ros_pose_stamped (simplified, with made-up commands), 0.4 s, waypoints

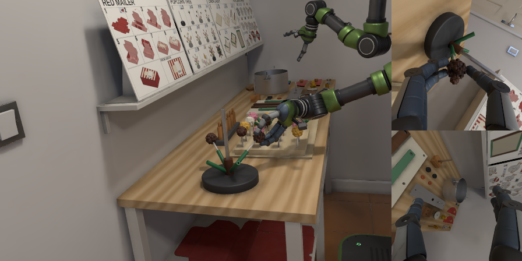R 458 -506 308, 68 -52 -52, 41 -31 86, 126, tips 0 -75 146, 12 74 147, -12 74 147. L 455 392 126, 67 58 -47, 7 58 81, 30, tips 0 25 145, 12 -23 146, -12 -23 147. Base. Camera 191 1496 507, 38 -88 -29, -92 -36 -12
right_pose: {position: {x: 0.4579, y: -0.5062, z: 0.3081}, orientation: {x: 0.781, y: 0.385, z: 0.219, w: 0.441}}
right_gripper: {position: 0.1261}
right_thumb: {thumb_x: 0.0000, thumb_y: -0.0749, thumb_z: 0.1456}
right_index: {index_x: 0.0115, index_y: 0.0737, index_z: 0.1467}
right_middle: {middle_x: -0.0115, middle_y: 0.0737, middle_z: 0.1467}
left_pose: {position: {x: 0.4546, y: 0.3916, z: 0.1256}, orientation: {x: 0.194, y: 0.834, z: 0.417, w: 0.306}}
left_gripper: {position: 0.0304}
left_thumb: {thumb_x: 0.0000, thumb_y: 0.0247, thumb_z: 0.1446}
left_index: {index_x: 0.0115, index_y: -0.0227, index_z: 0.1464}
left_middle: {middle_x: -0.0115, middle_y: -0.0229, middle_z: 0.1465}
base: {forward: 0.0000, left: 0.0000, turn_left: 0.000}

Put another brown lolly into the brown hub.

right_pose: {position: {x: 0.4578, y: -0.5057, z: 0.3084}, orientation: {x: 0.780, y: 0.391, z: 0.219, w: 0.437}}
right_index: {index_x: 0.0115, index_y: 0.0736, index_z: 0.1468}
right_middle: {middle_x: -0.0115, middle_y: 0.0736, middle_z: 0.1468}
left_pose: {position: {x: 0.4584, y: 0.3963, z: 0.1205}, orientation: {x: 0.191, y: 0.835, z: 0.418, w: 0.304}}
left_gripper: {position: 0.0159}
left_thumb: {thumb_x: 0.0000, thumb_y: 0.0147, thumb_z: 0.1417}
left_index: {index_x: 0.0115, index_y: -0.0141, index_z: 0.1442}
left_middle: {middle_x: -0.0115, middle_y: -0.0132, middle_z: 0.1437}
base: {forward: 0.0005, left: -0.0003, turn_left: 0.000}
